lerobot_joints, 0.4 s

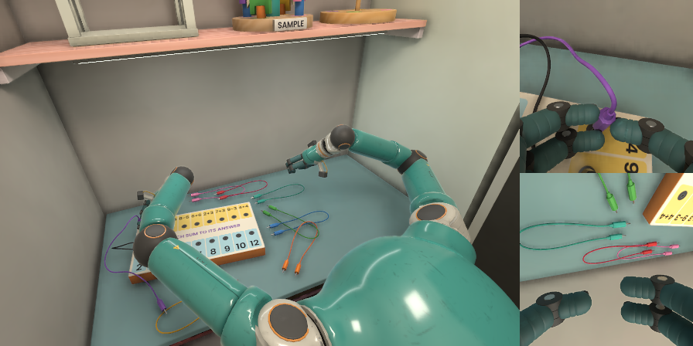R joints 94 74 -29 124 69 -88 -18, 573 -179 192, 66 20 -72, -1 97 26, 22, tips 0 -20 129, 12 19 131, -12 19 131. L joints 121 53 -85 62 54 -94 -154, 737 354 91, 31 65 -70, 95 -24 20, 6, tips 0 12 129, 12 -13 131, -12 -9 130. Torso joints 300. Base. Camera -77 373 716, 72 -44 -54, -55 -84 -4
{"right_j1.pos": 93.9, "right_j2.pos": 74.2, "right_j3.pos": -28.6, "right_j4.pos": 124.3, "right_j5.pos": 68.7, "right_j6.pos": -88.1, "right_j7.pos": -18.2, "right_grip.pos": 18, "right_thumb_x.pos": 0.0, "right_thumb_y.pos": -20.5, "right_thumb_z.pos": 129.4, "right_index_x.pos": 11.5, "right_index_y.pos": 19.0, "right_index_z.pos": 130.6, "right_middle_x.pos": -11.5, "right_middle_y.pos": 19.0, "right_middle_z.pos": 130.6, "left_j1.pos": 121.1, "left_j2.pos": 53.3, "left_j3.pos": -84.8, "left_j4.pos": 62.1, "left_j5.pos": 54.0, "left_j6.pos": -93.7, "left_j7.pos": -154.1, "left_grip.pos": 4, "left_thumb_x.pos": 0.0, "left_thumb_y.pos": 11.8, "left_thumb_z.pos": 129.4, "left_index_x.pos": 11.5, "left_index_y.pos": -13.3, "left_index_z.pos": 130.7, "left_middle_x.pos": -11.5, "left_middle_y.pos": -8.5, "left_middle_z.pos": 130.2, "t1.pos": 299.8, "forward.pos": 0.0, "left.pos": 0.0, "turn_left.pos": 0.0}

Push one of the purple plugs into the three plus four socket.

{"right_j1.pos": 94.0, "right_j2.pos": 74.2, "right_j3.pos": -28.6, "right_j4.pos": 124.3, "right_j5.pos": 68.8, "right_j6.pos": -88.2, "right_j7.pos": -18.2, "right_grip.pos": 18, "right_thumb_x.pos": 0.0, "right_thumb_y.pos": -19.7, "right_thumb_z.pos": 128.8, "right_index_x.pos": 11.5, "right_index_y.pos": 19.2, "right_index_z.pos": 130.8, "right_middle_x.pos": -11.5, "right_middle_y.pos": 19.2, "right_middle_z.pos": 130.8, "left_j1.pos": 120.5, "left_j2.pos": 53.0, "left_j3.pos": -86.2, "left_j4.pos": 62.1, "left_j5.pos": 54.4, "left_j6.pos": -92.3, "left_j7.pos": -152.8, "left_grip.pos": 0, "left_thumb_x.pos": 0.0, "left_thumb_y.pos": 9.0, "left_thumb_z.pos": 127.7, "left_index_x.pos": 11.5, "left_index_y.pos": -8.7, "left_index_z.pos": 127.9, "left_middle_x.pos": -11.5, "left_middle_y.pos": -9.1, "left_middle_z.pos": 130.6, "t1.pos": 299.4, "forward.pos": 0.0, "left.pos": 0.0, "turn_left.pos": 0.0}
